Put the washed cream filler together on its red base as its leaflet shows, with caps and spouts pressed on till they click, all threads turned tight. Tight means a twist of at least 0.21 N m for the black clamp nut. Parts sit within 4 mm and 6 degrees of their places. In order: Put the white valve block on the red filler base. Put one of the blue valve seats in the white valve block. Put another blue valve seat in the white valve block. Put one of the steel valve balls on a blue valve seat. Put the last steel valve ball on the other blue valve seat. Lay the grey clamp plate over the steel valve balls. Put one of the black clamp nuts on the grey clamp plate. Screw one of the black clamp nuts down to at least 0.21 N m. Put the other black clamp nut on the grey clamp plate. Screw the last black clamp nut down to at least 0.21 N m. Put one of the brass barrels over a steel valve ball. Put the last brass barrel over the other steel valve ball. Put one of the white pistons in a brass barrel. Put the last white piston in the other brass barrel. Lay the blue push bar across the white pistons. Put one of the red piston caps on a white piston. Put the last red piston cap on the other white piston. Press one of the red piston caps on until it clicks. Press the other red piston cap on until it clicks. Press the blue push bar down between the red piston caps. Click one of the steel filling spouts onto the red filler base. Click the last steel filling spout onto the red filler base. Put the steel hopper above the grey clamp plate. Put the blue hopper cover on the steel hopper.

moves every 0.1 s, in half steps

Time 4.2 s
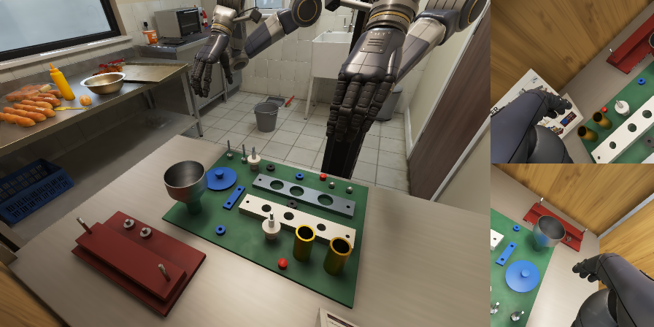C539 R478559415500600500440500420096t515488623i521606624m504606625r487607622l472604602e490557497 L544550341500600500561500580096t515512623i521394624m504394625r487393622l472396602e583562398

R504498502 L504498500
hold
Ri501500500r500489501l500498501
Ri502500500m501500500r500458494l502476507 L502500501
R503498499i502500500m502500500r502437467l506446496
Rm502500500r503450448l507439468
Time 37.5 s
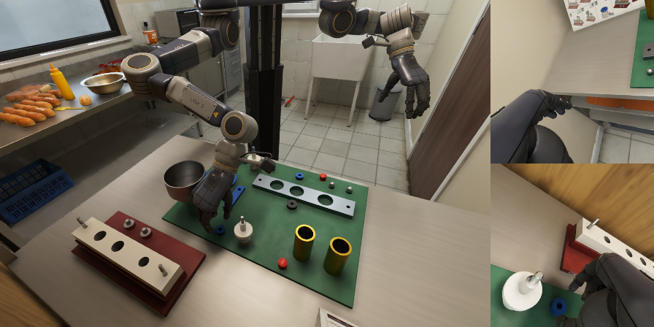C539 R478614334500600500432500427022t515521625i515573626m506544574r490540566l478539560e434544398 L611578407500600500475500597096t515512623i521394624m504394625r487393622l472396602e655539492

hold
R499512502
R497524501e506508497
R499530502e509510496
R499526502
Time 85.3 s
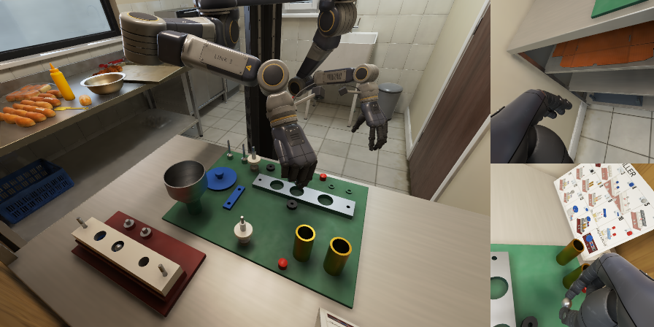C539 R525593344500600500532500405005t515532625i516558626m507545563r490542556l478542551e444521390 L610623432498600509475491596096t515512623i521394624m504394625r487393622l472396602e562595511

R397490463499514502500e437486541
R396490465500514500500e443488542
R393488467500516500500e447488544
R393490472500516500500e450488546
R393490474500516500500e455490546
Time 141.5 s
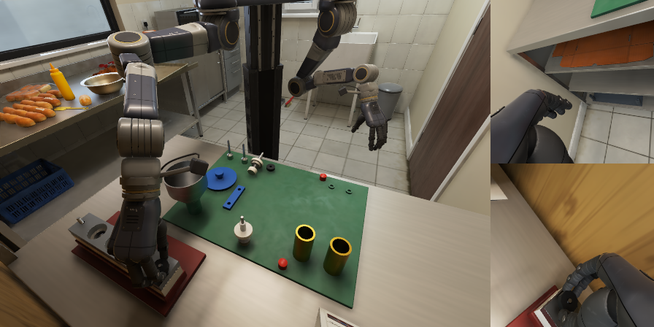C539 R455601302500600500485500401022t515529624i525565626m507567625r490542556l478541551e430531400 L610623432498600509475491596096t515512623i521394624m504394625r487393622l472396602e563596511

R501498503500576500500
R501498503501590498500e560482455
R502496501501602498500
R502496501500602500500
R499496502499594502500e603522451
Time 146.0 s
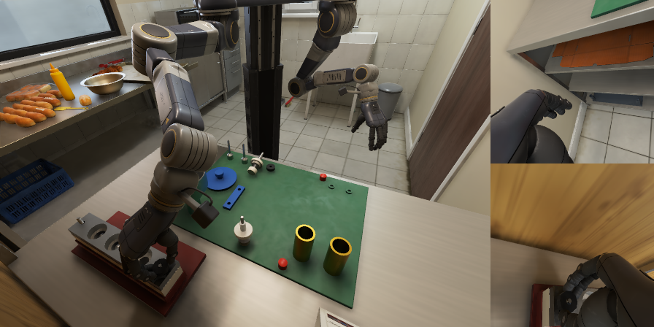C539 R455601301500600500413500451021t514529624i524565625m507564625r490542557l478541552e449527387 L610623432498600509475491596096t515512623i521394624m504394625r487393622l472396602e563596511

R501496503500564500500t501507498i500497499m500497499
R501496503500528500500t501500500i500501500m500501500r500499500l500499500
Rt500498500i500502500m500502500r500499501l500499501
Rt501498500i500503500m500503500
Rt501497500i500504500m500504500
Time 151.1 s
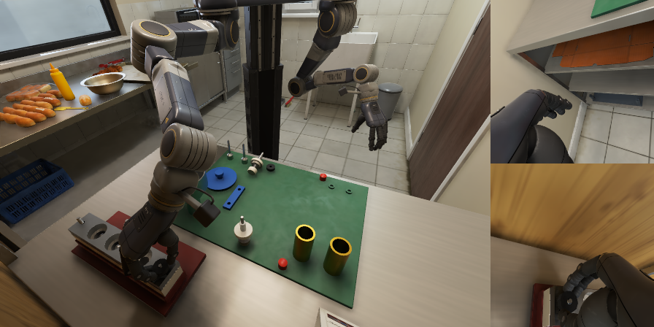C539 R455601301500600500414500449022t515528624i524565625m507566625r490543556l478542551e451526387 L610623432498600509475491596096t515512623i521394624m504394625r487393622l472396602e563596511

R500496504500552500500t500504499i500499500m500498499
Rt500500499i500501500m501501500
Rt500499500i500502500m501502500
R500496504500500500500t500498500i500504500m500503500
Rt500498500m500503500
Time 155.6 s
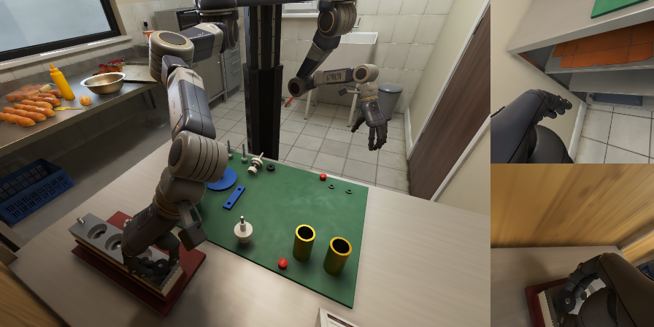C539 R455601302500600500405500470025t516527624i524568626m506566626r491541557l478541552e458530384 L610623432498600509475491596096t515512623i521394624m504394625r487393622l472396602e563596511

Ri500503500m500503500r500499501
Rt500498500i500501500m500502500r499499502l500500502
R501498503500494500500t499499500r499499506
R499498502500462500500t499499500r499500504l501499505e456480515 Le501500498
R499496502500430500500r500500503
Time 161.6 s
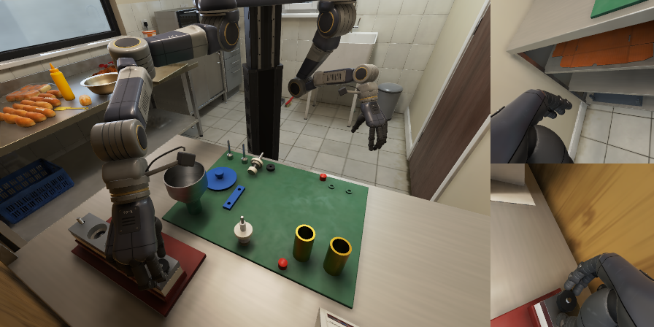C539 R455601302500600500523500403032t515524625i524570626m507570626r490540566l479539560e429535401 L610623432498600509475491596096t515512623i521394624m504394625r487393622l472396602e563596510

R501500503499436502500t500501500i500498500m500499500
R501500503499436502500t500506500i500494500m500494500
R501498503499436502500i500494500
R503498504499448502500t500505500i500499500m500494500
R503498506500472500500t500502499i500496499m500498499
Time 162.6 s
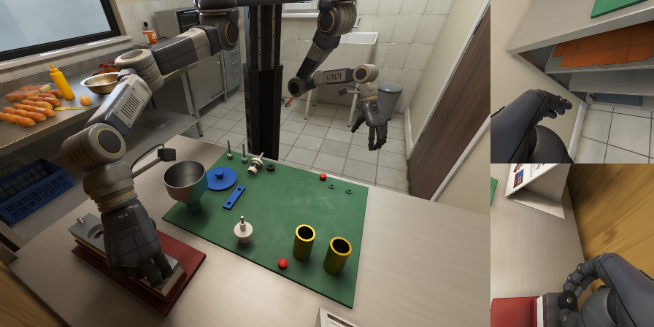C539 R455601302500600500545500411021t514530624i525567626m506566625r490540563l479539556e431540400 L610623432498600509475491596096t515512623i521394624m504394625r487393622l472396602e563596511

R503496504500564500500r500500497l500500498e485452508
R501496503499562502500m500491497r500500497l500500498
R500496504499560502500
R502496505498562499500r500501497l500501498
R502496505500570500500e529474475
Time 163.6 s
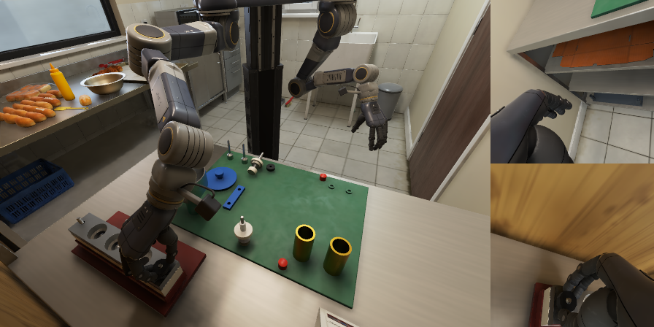C539 R455601302501600500417500444021t515529624i524566626m506564625r490541557l478541552e448527388 L610623432498600509475491596096t515512623i521394624m504394625r487393622l472396602e563596511

R500496504500564500500t501508498i499496499m500497499
R500496504502530501500t500501500i500501500m500501500r500499500l500499500
Rt500499500i500502500m500502500r500499501l500499501
Rt500498500i500503500m500503500
Rt500497500i500504500m500504500
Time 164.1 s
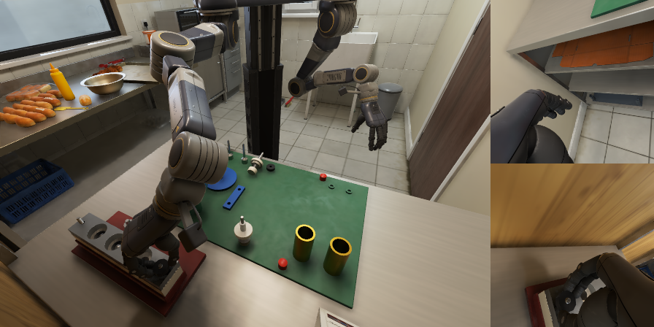C539 R455601302500600500404500471025t515527625i524568626m506567625r490541557l478541552e459531384 L610623432498600509475491596096t515512623i521394624m504394625r487393622l472396602e563596511

R501498503t500497500
hold
Rt500498500r500500504l501499503
Rr500499504
Ri500499500l500500503
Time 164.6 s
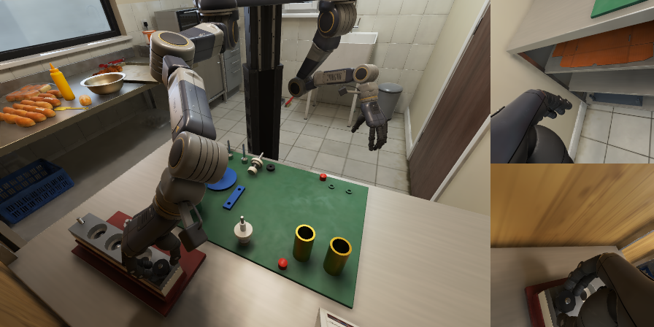C539 R455601302500600500405500470032t515524625i524571626m506570625r490540561l478540555e459531384 L610623432498600509475491596096t515512623i521394624m504394625r487393622l472396602e563596511

R501498503498476499500r500500505l500500503
R501498503498440499500r500500504
R498498504500416500500r500501503e409472542
R498498504500402500500r500500502l500500501
R500498504500396500500l500500501e418494551
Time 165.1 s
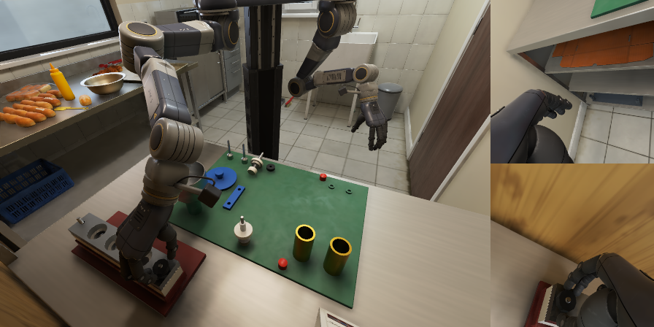C539 R455601302500600501444500417032t515523625i524570626m506570625r490540565l478540558e441526392 L610623432498600509475491596096t515512623i521394624m504394625r487393622l472396602e563596511

R501498503500404500500
R502498501498418499500
R502498501498430499500l501499501
R499498502498436499500
R498498504500438500500e492540511
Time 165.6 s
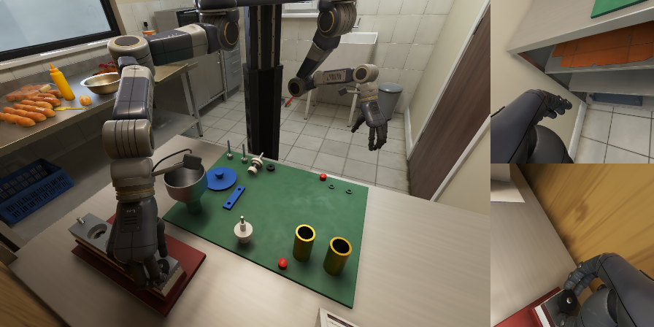C539 R455601302501600500512500401032t515523625i524570626m506570625r490540566l479539559e429533401 L610623432498600509475491596096t515512623i521394624m504394625r487393622l472396602e563596511

R498498504499440502500
R501498503499438502500
R503500504500434500500t500506500i500493500m500495500
R501500503500434500500
R501500503499438502500i499498499m500501500
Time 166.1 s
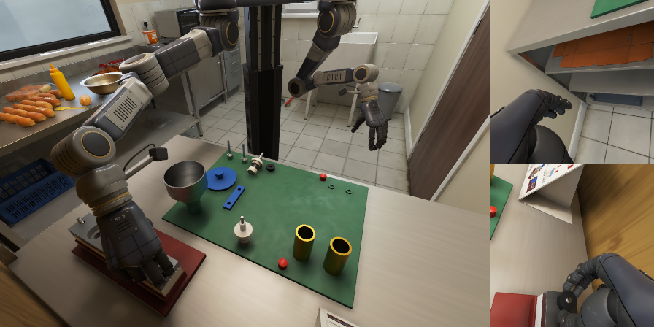C539 R455601301501600500565499424024t515528625i525567626m506568626r490540566l479539559e435543397 L610623432498600509475491596096t515512623i521394624m504394625r487393622l472396602e563596510

R502498505499460502500i499496498m500499499
R502496505t500507498i499493498m500496498r500500499l500500499
Rt501512496i499492498m500493498r500500497l500500497
Rl501500497
R501498503499502502500r500500497
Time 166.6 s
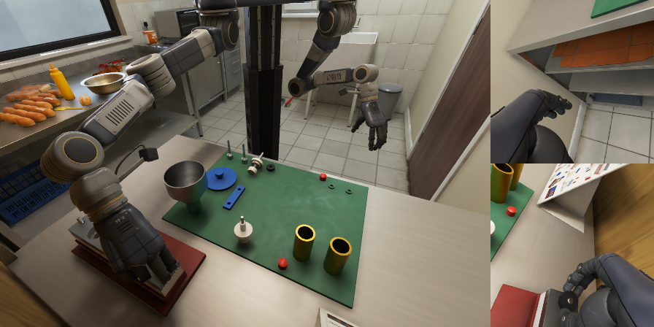C539 R455601302500600500573500432022t515530624i524566625m506567625r490540563l479539556e440543393 L610623432498600509475491596096t515512623i521394624m504394625r487393622l472396602e563596511

R499496502501522503500r500500497l501501498e475496516
R498496504502548501500i499493499l500500498
R498496504498562499500m500494498r500500497l500500498
R498496504498566499500t501512497i499492499m500493498r500500497l500500498e460470528
R498496504500564500500t501514496i499491497m500492497l500501498
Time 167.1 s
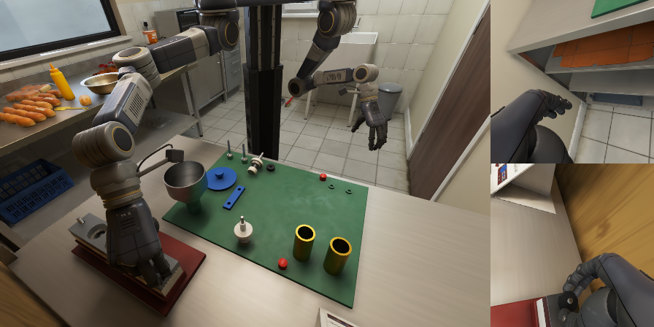C539 R455601302500600500534500406021t515530624i524565626m506567625r490540559l479540553e430540401 L610623432498600509475491596096t515512623i521394624m504394625r487393622l472396602e563596511

R498496504500562500500t501515496r500501498l500501498
R498496504499562502500i498491497m499491497r500501498
R498496504499562502500l500501499
R498496504500566500500r499501499e526456477
R498496504500572500500
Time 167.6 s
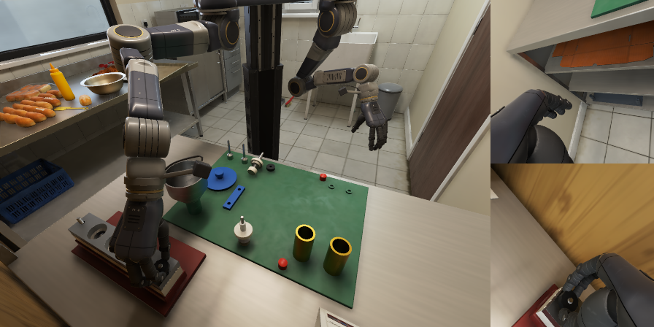C539 R456601302501600500476500403021t515530624i524565625m506567625r490541557l478541551e431528399 L610623432498600509475491596096t515512623i521394624m504394625r487393622l472396602e563595511

R498496504499586502500e556472460
R498496504501600503500r500502499
R498496504502602501500
R497496505500596500500e595520451
R497496505499584502500t501511497i499493499m500494498
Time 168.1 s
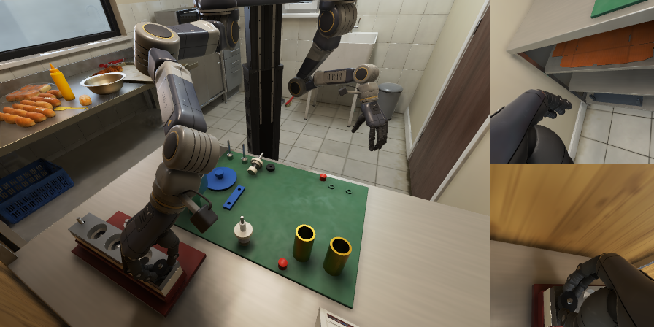C539 R456601301501600499410500456021t516530624i524565625m506566625r490543556l478542551e450527387 L610623432498600509475491596096t515512623i521394624m504394625r487393622l472396602e563596511

R499496506501552503500t500504499i500498500m500498500
R498496508502520501500t499500500i500501500m500501500r500499500
Rt500498500i500502500m500503500
Rt499497500i499504500m500504500
hold
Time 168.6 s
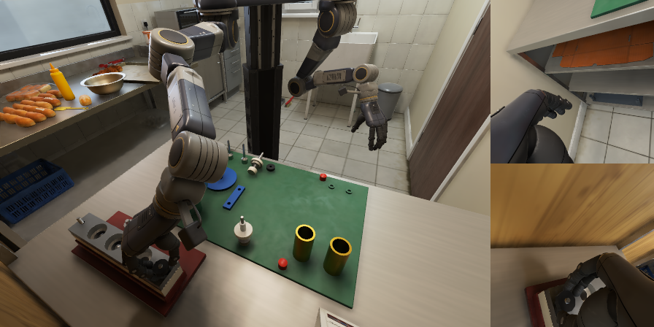C539 R455601302500600500404500470029t516526625i524569626m506570625r490542556l478542551e458529384 L610623432498600509475491596096t515512623i521394624m504394625r487393622l472396602e563596511

Rm500501500
hold
hold
hold
R501498503500494500500t500499500r500499502l500499501
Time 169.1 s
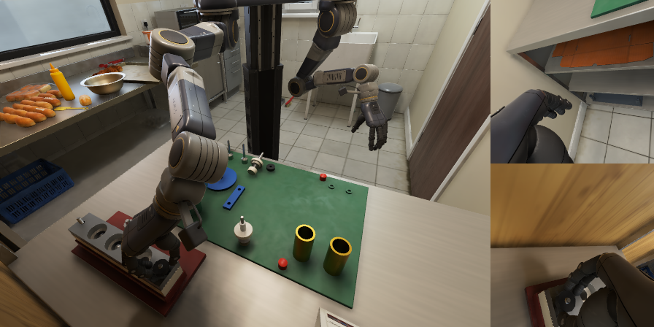C539 R455601302500600500405500470030t515525624i524570626m506571625r490542556l478541551e459530384 L610623432498600509475491596096t515512623i521394624m504394625r487393622l472396602e563596511

R501498503500462500500t500498500r500497503l500499504
R499496502500428500500r500499506l500499503e420472530
R498496504500408500500l501499505
R500498504500398500500r500500503l501499504e412484550
R501498503498400499500r500500502l501499504
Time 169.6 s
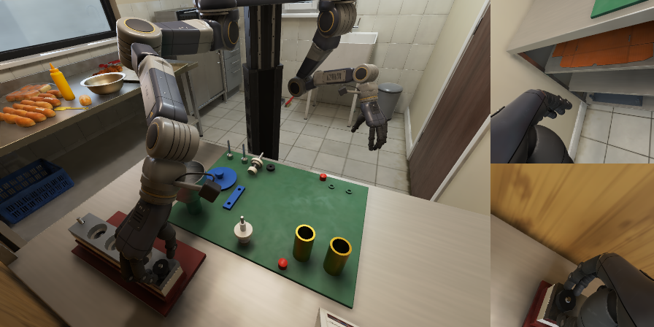C539 R455601302500600501443500418032t515524624i524570626m506570625r490540563l479540557e440524392 L610623432498600509475491596096t515512623i521394624m504394625r487393622l472396602e563596511

R501498503498412499500i500500499r500500502l500500502
R501498503498424499500r500500502
R500496500498432499500r500500502e473536522
R499498502500438500500
R500498504500440500500
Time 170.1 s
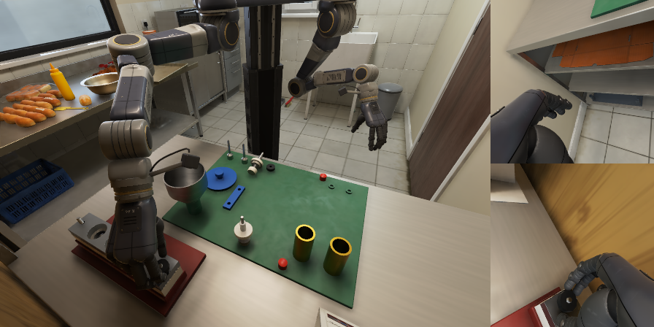C539 R455601302500600500515500401032t515524624i524570625m506570625r490540566l479539559e429532401 L610623432498600509475491596096t515512623i521394624m504394625r487393622l472396602e563596510

R500498504499438502500
R501498503499436502500
R502500501499436502500t500505500i500496500m500495500l500500501
R499500502499436502500
R501500503500444500500t500505500i500496500m500495500
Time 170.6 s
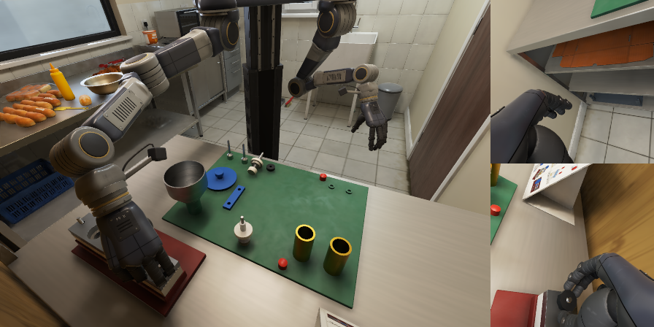C539 R455601302500600500567500426025t515528624i524569625m506567626r490540566l478539560e435543397 L610623432498600509475491596096t515512623i521394624m504394625r487393622l472396602e563596510

R502498505500466500500t500502500i499500500m500499500
R502498505499496502500t500504499i499498500m500498499l501500499e503494499
R499498506501530503500t501511497i499495499m500495498r500500498l501500497e463492523
R499498506501554503500t502516495i499492498m500492497r500500497
R500498504500564500500m500491497r500500497
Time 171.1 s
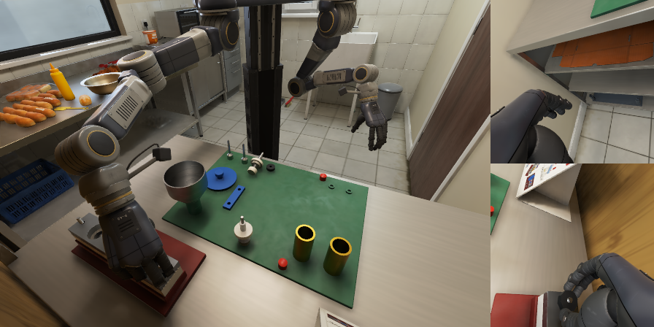C539 R455601302500600501553501415022t514531624i523567625m506567625r490540563l479539557e434541398 L610623432498600509475491596096t515512623i521394624m504394625r487393622l472396602e563596511

R500496504498566499500t503515496i499491498m500489497r500500497l500500498
R500496504497564501500r500500497l500500498e478456511
R501496503499562502500r500500497l501500498
R502496505500562500500m500490496r500500497l501501498
R502498505500564500500
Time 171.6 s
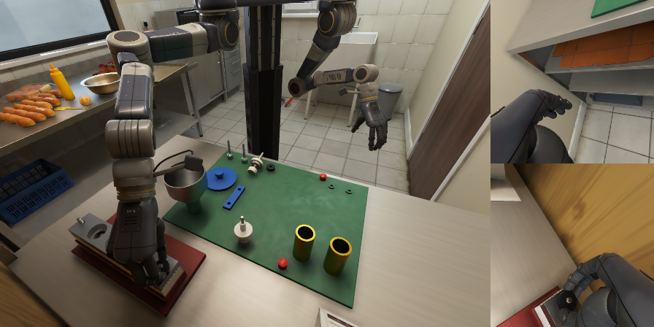C539 R455601302501600500497500400021t515531624i524567626m506566626r490540559l479540554e429531400 L610623432498600509475491596096t515512623i521394624m504394625r487393622l472396602e563596511

R502498505499568502500t502513496i499492498m499491496r500501497l500500498e526474477
R502496505499578502500t502515495i499491497l500500498
R501498503500592500500
R501496503500602500500r499501499l500501499e580498448
R501496503499600502500t502513496i499493498m500493497
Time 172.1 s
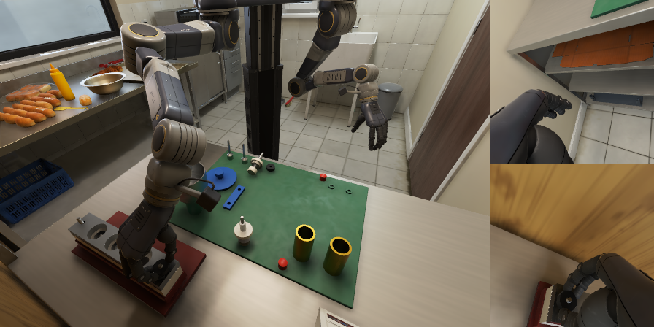C539 R455601302501600500425501434021t515530624i524567625m505565625r490541557l479541552e442527391 L610623432498600509475491596096t515512623i521394624m504394625r487393622l472396602e563596511

R501496503499594502500t502510497i499494498m501494498r499502499l500501499
R500496504499570502500t501505499i499497500m500497500r500501500
R500496504502534501500t500501500i500501500m499500500r501499500l500499500
Rt500499500i500502500m499502500
Rt500498500i500503500m500503500
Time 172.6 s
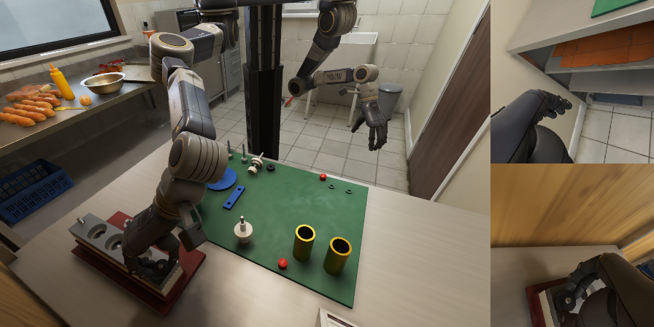C539 R455601302501600500404501470025t515528624i524569625m505566625r491541557l478540551e458531384 L610623432498600509475491596096t515512623i521394624m504394625r487393622l472396602e563596511

Rt500497500i500503500m500504500
Rt500498500i500502500
Rt500497500i500499500r500500502l501500502
Ri500499500m501501500r499501504l501498503
R501498503499480502500r499499505l500499505
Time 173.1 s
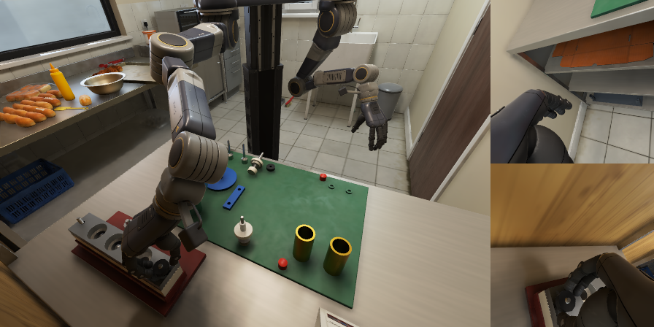C539 R455601302500600500405500470030t515525624i524570625m505570625r491541559l479540553e458531384 L610623432498600509475491596096t515512623i521394624m504394625r487393622l472396602e563596511

R499498502499444502500t500499500r500499503
R498496504500418500500r500500502l500500502
R499498506499402497500r500500502l501500502e405482549 Le503502499
R500498504499396497500
R501498503500404500500r500500502l500500502
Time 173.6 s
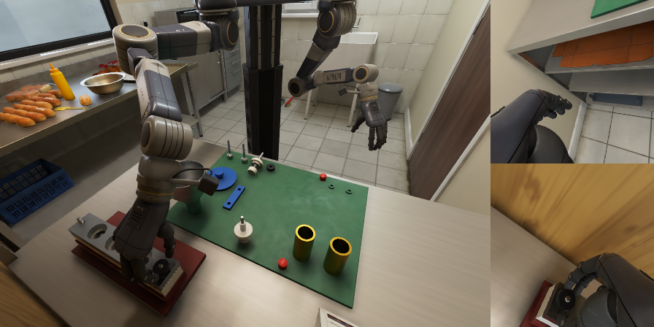C539 R455601302500600501459501409031t515524624i524570625m506570625r490540563l479539558e436527395 L610623432498600509475491596096t515512623i521394624m504394625r487393622l472396602e563596511

R502498501498416499500r500500502e454522534
R502498501498428499500r500500502l500500501
R499498502498436499500
R500498504500438500500
R498498504499440502500
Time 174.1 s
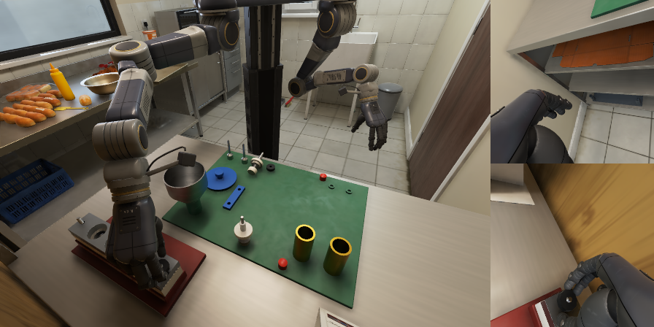C539 R455601302500600500522500402031t515524624i524570625m506570625r490540565l479539559e428536402 L610623432498600509475491596096t515512623i521394624m504394625r487393622l472396602e563596511

R501498503499438502500
R501500503500434500500t500504500m500496500r500500501
R501500503500434500500t500505500m500495500
R501498503499438502500m501500500
R504498505499458502500t500504500m500501500
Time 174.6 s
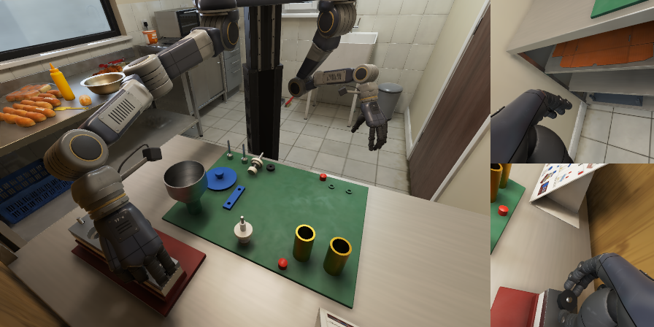C539 R455601302501600500571500430026t515528624i524570625m507569626r490540566l479539559e438543395 L610623432498600509475491596096t515512623i521394624m504394625r487393622l472396602e563596511

R503498506499482502500t500502500i500499500m500497499
R500496504t501507498i499496499m500494498r500501498l500500499
Rt501506498r500500497l501500497
R499498502500502500500t500506498m500493498r500500497
R499496502500522500500t500507498i500497500r500500497l501501497e474494515
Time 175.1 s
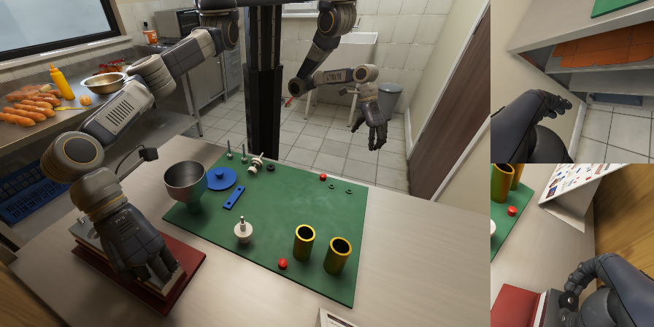C539 R455601302500600500572500431023t516530624i523567625m507568625r490540563l479539557e440543394 L610623432498600509475491596096t515512623i521394624m504394625r487393622l472396602e563596511

R499496502499546502500t500509498i500496500m499492498r500500497
R500496504500560500500t500511497r500500497l500500498
R500496504498566499500t500512496i499496499m499491497r500500497l500500498
R499496502498564499500t501513496i499495498m500490496l500500498
R499496502500562500500t501514496i499494498m500489496r500501497l500501498e489454503
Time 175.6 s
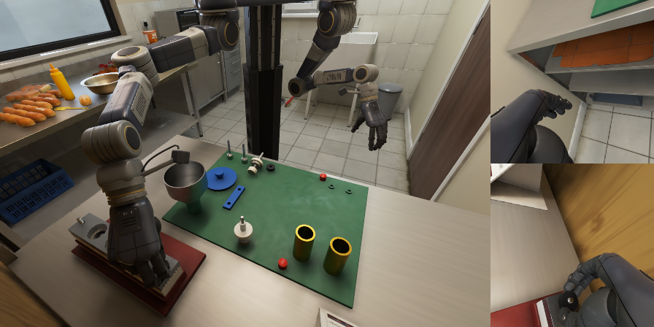C539 R455601302501600500525500403021t516531624i523567625m507568625r490540559l479540553e429539402 L610623432498600509475491596096t515512623i521394624m504394625r487393622l472396602e563596511

R499496502499562502500l500501498
R498496504499562502500
R498496504500566500500r499501499l500501499
R498496504500572500500e535468469
R498496504500584500500 Le499500497
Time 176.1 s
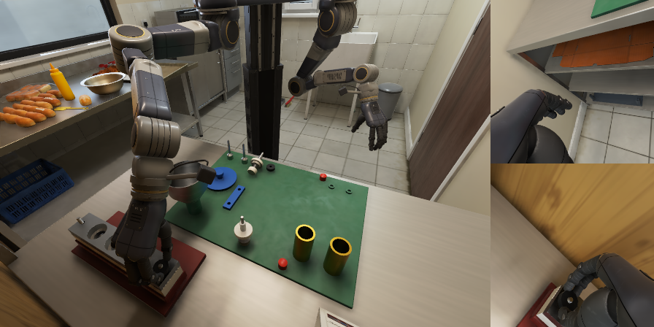C539 R456601302500600500463500407021t516531624i524567625m507568626r490542557l478541551e432528398 L610623432498600509475491596096t515512623i521394624m504394625r487393622l472396602e563595511

R496496503500598500500t499513496r500501499e573488448
R496496503502604501500
R496496503502600501500
R497496505500588500500t499510497i499497499m499493498
R496496507500554500500t501503499i500499500m500498499
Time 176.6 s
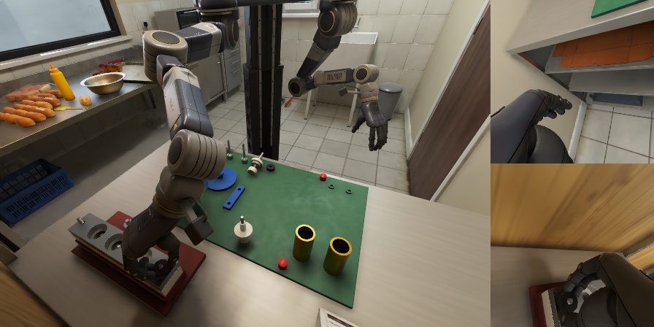C539 R456601301501600499407500462022t515530624i523566625m507567625r490542556l478541551e455530385 L610623432498600509475491596096t515512623i521394624m504394625r487393622l472396602e562596511

Rt501500500i500502500m500501500
Rt501499500i500503500m500503500
R499498506502500501500t500499500i500504500m500504500
hold
Ri500500501
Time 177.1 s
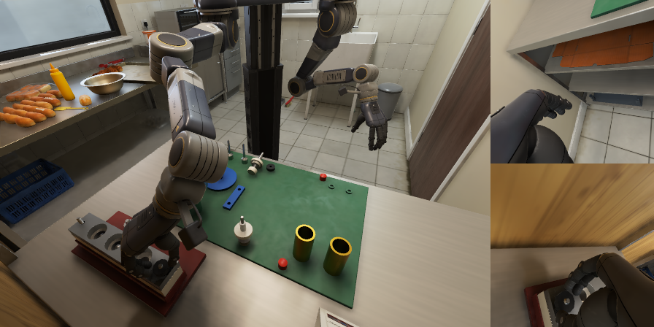C539 R455601302500600500405500470030t517526625i524570625m507571625r490542556l478541551e458531384 L610623432498600509475491596096t515512623i521394624m504394625r487393622l472396602e562595511

Rt499501499i500498500
R501498503500492500500e494488503
R501498503500458500500t499501499
R498498504500424500500
R499498506501404498500t499501500
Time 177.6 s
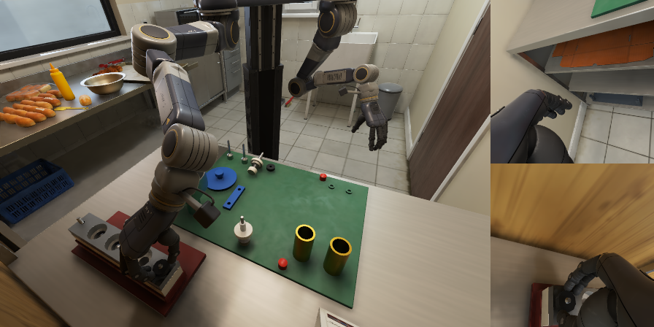C539 R455601302500600500423500436028t516527623i524568625m507571625r490542556l478541551e448527388 L610623432498600509475491596096t515512623i521394624m504394625r487393622l472396602e563596511

R500498504501394498500t499501500e410488554
R501496503498400499500
R504496502498410499500t500499500
R506498501498422499500
R502498501498432499500i500497499e476534523
